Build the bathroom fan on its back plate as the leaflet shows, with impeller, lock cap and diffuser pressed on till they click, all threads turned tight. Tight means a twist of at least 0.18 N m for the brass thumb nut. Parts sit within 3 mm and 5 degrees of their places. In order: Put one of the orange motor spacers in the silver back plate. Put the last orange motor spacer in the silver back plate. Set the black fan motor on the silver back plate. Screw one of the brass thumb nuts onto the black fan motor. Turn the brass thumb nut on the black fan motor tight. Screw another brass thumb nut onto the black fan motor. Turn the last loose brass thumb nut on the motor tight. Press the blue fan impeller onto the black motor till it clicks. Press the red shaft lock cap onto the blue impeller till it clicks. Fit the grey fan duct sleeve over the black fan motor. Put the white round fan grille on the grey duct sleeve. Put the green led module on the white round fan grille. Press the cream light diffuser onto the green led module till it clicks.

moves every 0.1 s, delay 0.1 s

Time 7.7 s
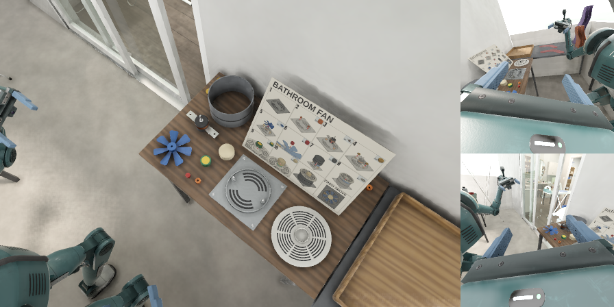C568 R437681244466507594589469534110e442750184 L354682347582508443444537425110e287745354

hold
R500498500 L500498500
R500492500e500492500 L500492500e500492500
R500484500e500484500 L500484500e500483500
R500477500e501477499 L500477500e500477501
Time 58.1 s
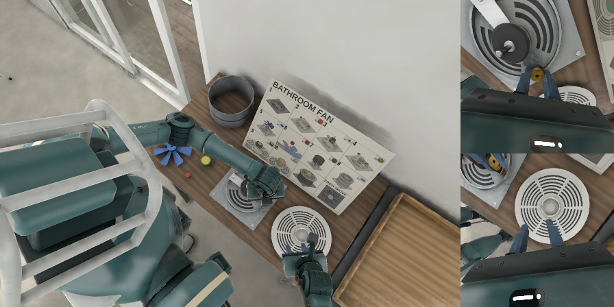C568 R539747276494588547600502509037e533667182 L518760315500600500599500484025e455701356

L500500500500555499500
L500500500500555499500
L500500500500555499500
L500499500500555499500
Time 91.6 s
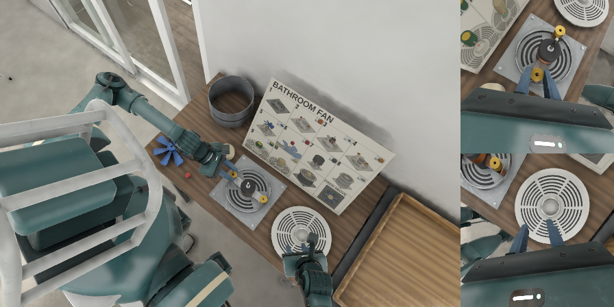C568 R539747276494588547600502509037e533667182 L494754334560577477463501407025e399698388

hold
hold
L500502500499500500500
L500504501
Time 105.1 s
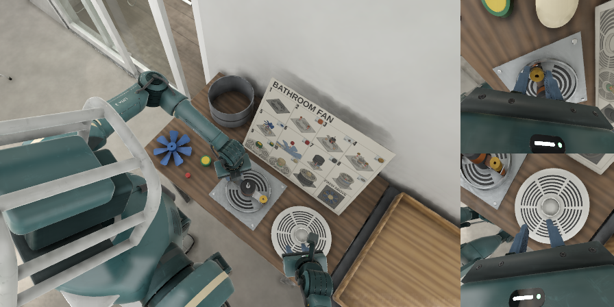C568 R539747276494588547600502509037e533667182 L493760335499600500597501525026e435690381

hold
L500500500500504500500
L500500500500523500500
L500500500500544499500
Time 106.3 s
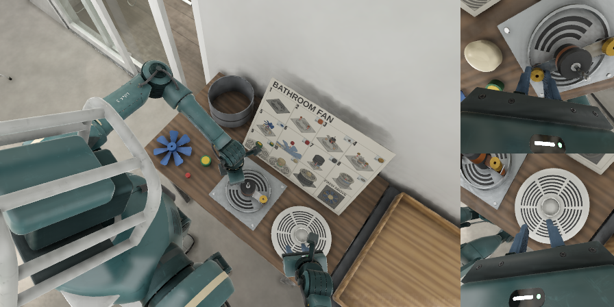C568 R539747275494588547600502509037e533667182 L493760335500600500504500400025e441679383

L500500500500555500500e506487500
L500500500500555500500
L500500500499555500500
L500500500500555500500
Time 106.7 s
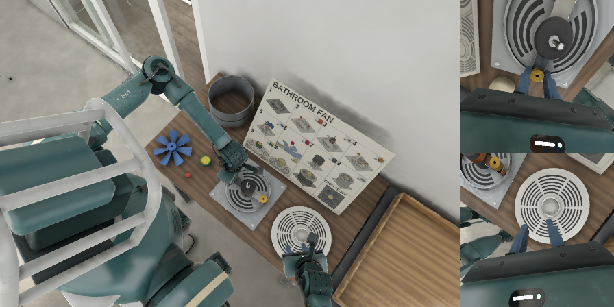C568 R539747276494588547600502509037e533667182 L493760335500600500429500429025e443674383

L500499500500555500500
L500499500499555500500
L500499500500555500500e505489498
L500499500500555500500
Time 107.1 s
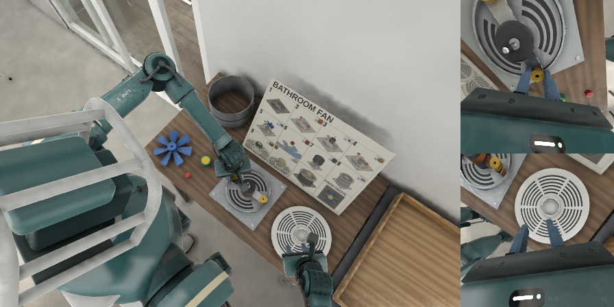C568 R539747276494588547600502509037e533667182 L493760335500600500400500504025e445671382

L500499500500555500500
L501499500500555500500
L501499500500555500500
L501499500500555499500e504490498
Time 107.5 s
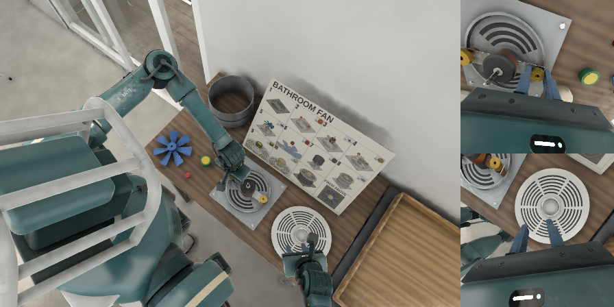C568 R539747276494588547600502509037e533667182 L493760335499600500435499576025e446668381

L501499500499555500500
L501499500499555500500
L501499499499555499500
L501499499499552499500
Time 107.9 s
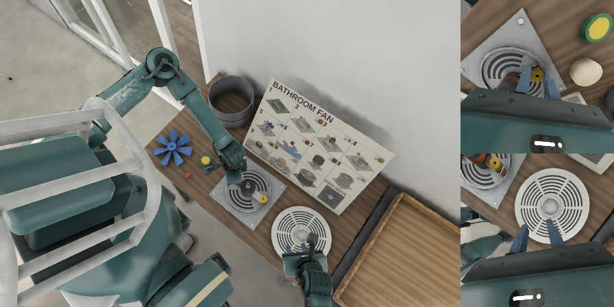C568 R539747276494588547600502509037e533667182 L493760336499600500512500599025e448664380

L501499499499533499500
hold
hold
hold
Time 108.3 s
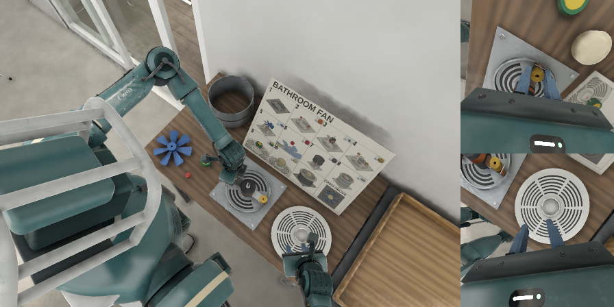C568 R539747276494588547600502509037e533667182 L493760336499600500540500592025e448664380

L501499499500500500510
L501499499500500500507
hold
hold
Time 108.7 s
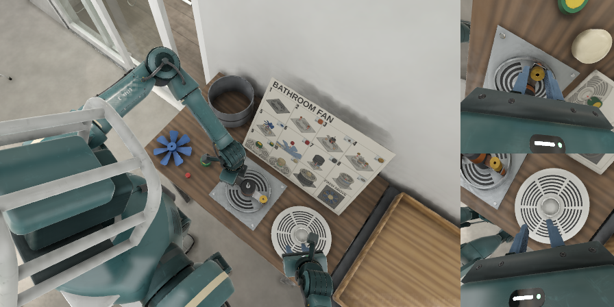C568 R539747275494588547600502509037e533667182 L493759335499600501540500592032e449664380

L500501500499487500500
L500500500500465500500
L500500500500450500500e499501501
L500500500500446500500
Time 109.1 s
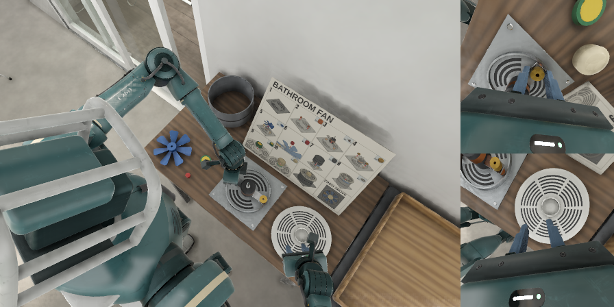C568 R539747276494588547600502509037e533667182 L493760335500600500497500600032e448665381

L500500500500446500500
L500500500500445500500
L499500500500445500500
L500500500500445500500
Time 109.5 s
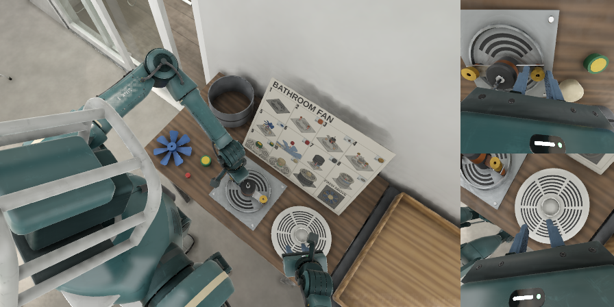C568 R539747276494588547600502509037e533667182 L493760335500600500425500566032e446667381

L500500500500445501500
L500500500500445501500
L500500501500445500500
L500500500500445500500
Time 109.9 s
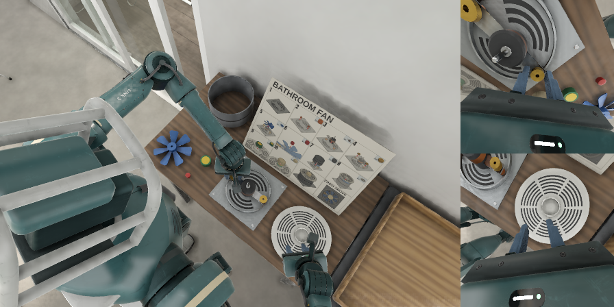C568 R539747276494588547600502509037e533667182 L493760335500600500401500489032e444671382

L500500500500445500500
L500500500501445500500
L499501500501445501500
L500500500500445500500e496507501
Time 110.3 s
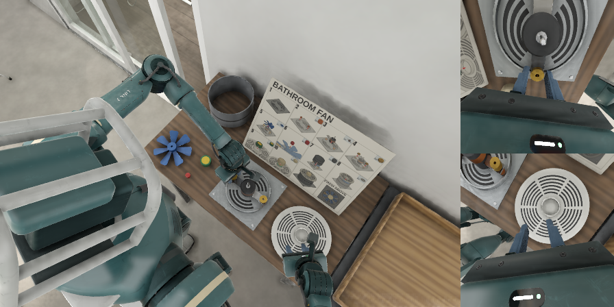C568 R539747276494588547600502509037e533667182 L493760335499600500441500420032e442675383

L500500501500445500500
L500500500500445500500
L500501500500445500500
L501500500500445500500
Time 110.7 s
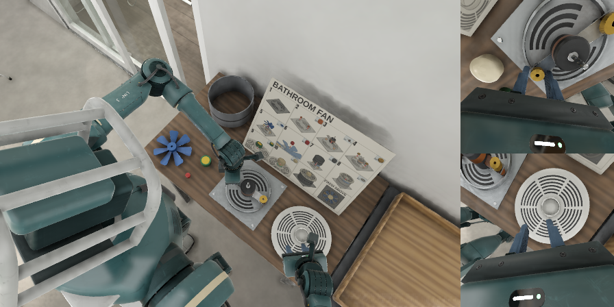C568 R539747276494588547600502509037e533667182 L493760335500600500519500402032e440680383

L500500500500445500500
L500500500500445500500
L500500500500445501500e497508499
L500500500500445501500
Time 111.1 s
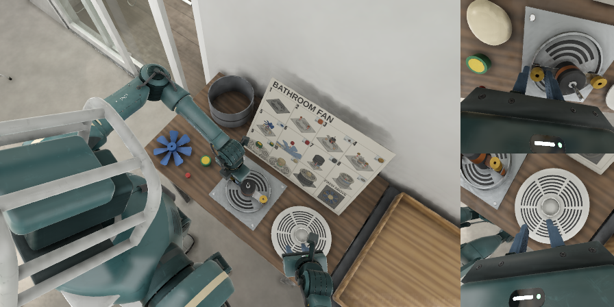C568 R539747276494588547600502509037e533667182 L493760335500600500585500448032e438684383

L500500500501458500500
L499500500501479500500
L500500500
hold
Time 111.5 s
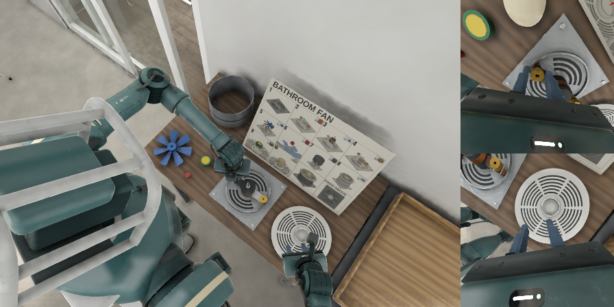C568 R539747276494588547600502509037e533667182 L493760335500600500599500484032e437687382

L500500500499501500468
hold
L500500500500500500500
hold
